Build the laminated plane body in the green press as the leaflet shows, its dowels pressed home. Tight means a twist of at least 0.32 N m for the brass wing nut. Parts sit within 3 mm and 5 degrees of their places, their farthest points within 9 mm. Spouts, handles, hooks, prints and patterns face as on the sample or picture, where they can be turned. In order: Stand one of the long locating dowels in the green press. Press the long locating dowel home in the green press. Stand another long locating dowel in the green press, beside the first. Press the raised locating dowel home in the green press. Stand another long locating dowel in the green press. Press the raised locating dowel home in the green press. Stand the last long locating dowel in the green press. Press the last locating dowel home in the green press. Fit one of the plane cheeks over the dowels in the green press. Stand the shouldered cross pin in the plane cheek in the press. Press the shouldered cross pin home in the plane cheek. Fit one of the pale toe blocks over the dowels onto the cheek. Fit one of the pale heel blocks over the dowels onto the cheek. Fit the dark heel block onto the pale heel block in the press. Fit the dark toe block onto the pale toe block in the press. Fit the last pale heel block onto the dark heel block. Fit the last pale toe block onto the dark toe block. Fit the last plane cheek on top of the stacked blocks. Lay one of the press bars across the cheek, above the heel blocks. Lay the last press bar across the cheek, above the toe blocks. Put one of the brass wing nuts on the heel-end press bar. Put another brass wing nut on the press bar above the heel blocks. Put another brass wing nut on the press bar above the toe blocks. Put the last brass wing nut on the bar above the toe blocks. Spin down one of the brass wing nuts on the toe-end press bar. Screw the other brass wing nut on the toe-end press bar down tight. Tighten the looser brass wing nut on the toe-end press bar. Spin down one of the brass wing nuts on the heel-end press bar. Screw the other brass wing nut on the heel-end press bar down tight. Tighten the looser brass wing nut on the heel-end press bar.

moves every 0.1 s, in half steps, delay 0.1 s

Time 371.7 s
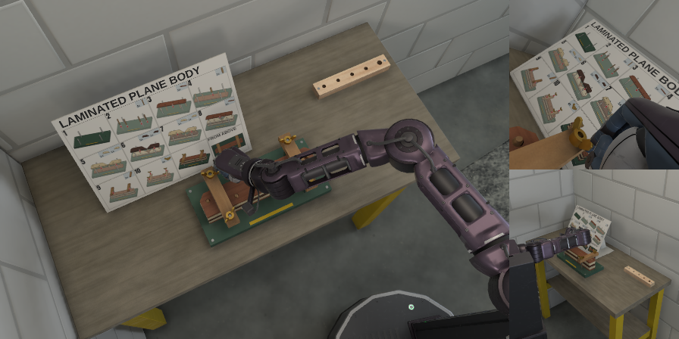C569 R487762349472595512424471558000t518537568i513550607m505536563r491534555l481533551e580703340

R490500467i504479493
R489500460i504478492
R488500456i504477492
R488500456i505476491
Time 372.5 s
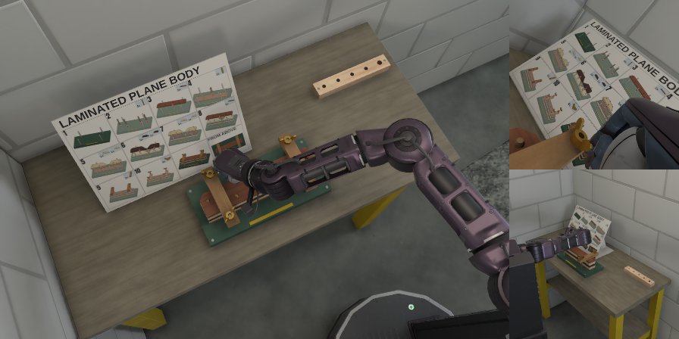C569 R487762348472595512424470558000t518537568i513547607m505536563r491534555l481533551e580704339

R489500460i505473488
R489498472i505472487
R491496488498490500500i506471486
R494494499
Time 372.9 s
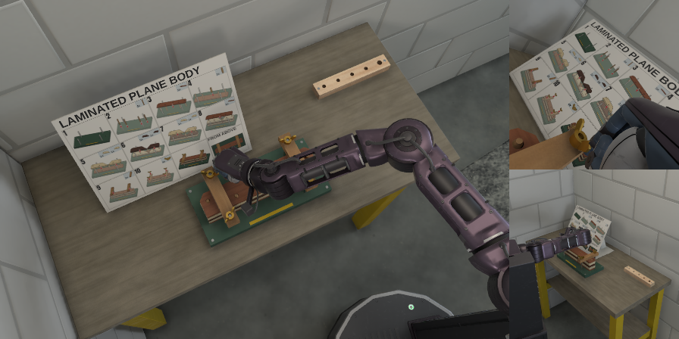C569 R486762349472595511424471558000t518537568i514544606m505536563r491534555l481533551e580703339

R497490507
R499476504
R500458498i504480488
R506460466i503485491
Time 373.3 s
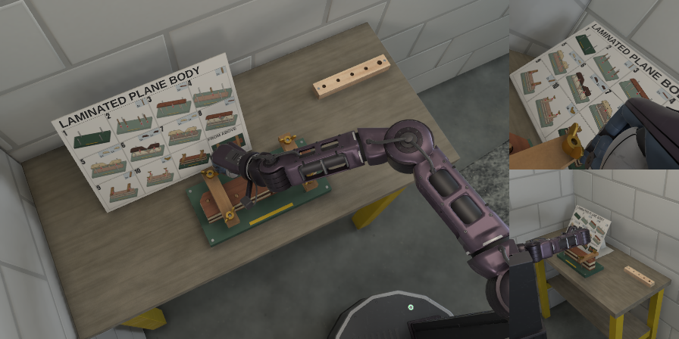C569 R485759351472595510422471555000t518536568i516532601m505536563r491534555l481533551e581703340

R517476430500498500500i502493496
R522490409i499507503
R522498402i498509504
R518512420
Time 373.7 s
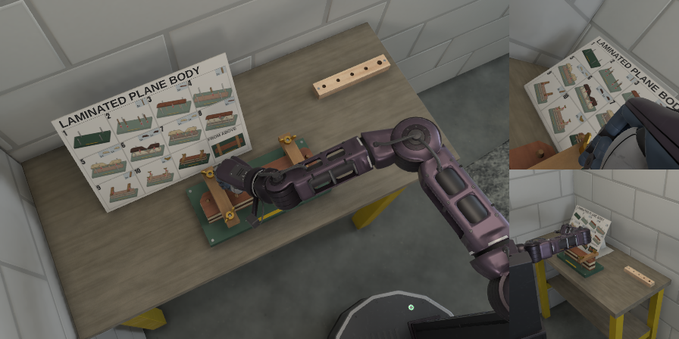C569 R489755334471595510421471554000t518536568i516534602m505536563r491534555l481533551e582702341

R514526445i499505502
R508534471i499504501
R506534488e493504496
R516522498i500501501e505496503
